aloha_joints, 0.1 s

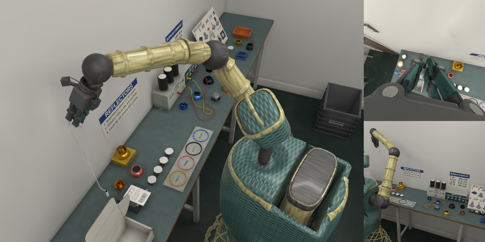R joints 143 -5 89 65 -58 -78 -111, 597 384 641, 41 35 -84, 20 -93 -29, 11. Torso joints 524. Base. Camera -127 686 1322, 44 -53 -72, -79 -61 -5
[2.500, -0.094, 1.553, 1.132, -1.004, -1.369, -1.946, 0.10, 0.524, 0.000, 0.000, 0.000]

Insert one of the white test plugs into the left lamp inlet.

[2.524, -0.059, 1.548, 1.102, -0.979, -1.408, -1.857, 0.00, 0.524, 0.000, 0.000, 0.000]
